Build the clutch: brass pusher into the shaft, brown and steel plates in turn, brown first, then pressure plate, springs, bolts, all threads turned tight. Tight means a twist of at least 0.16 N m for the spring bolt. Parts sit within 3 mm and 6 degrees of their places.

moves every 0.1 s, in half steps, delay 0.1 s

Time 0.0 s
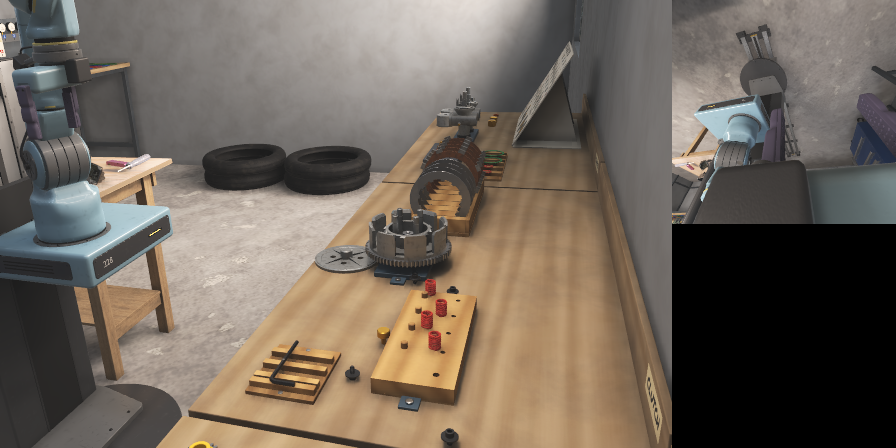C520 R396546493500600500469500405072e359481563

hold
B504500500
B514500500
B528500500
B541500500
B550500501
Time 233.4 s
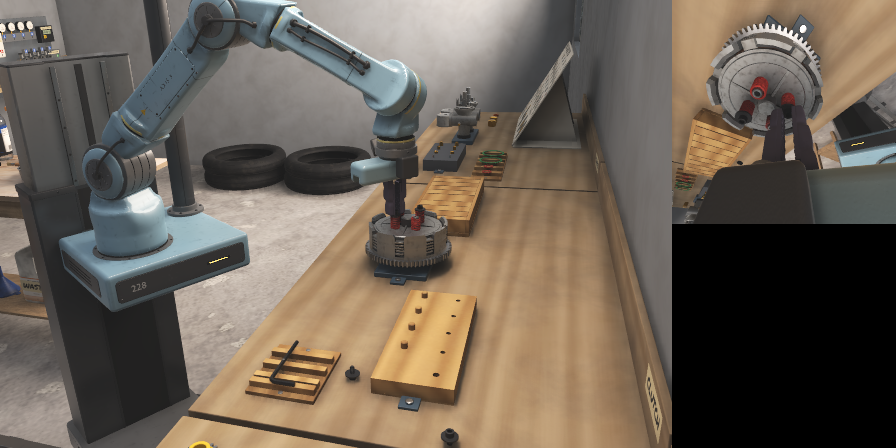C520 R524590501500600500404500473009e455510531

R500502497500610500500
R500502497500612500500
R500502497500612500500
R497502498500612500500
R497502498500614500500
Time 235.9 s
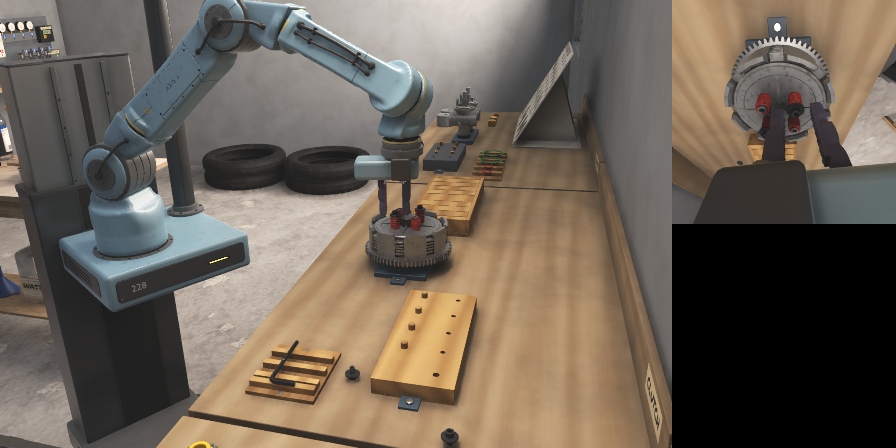C520 R526591501500600500400500493027e457512532

R496506512500384500500
R493506510500384500500
R491504506500388500500
R490504503500404500474
R493502500500446500500
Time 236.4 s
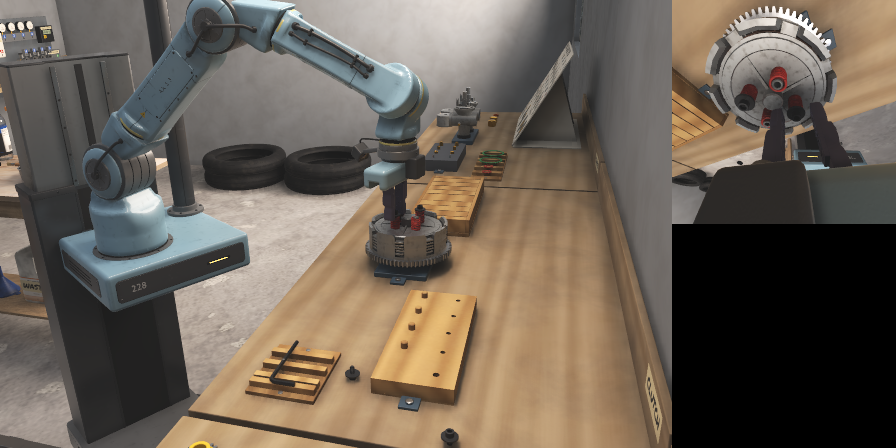C520 R524592503500600500457500410026e453510525

R498500499500498500500
R504500498500554500500
R507500498500594500500
R506500495500612500500
R505500494500616500500
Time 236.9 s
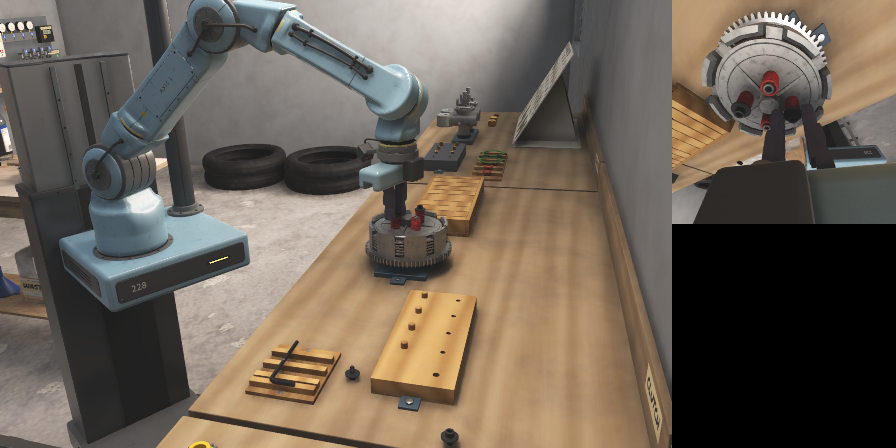C520 R524592502500600500417500444018e455511529

R503500492500614500500
R502500491500616500500
R500500493500616500500
R498500493500610500500
R496500495500594500500
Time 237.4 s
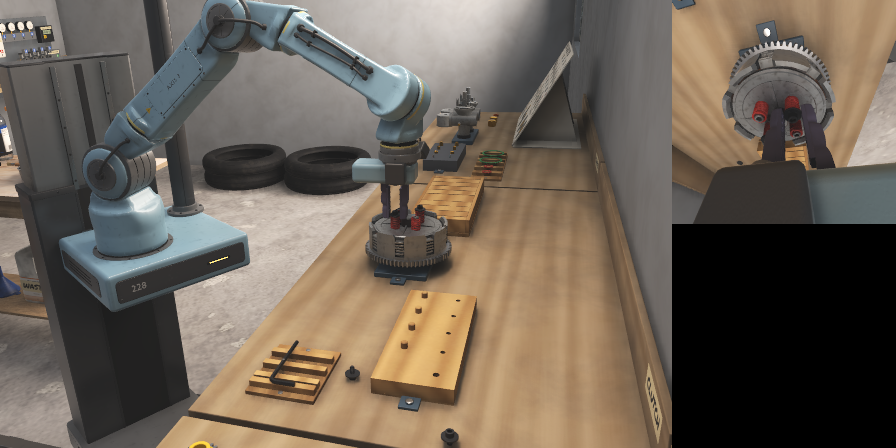C520 R525592500500600500412500547018e459512536

R496500495500584500500
R495500496500578500500
R495500496500576500500
R494500498500574500500e505500514
R494500498500574500500
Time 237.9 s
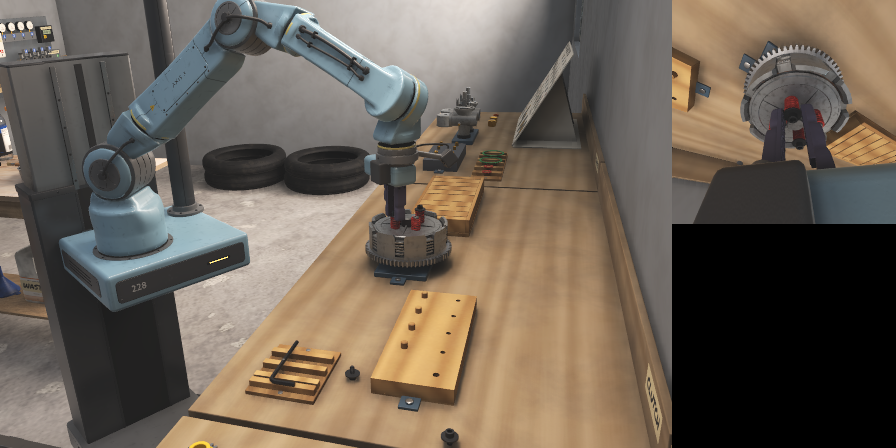C520 R523592499500600500468500595018e461513541

R496500499500576500500
R494500501500576500500
R494500501498576499500
R494500501500568500500
R497500500500542500500
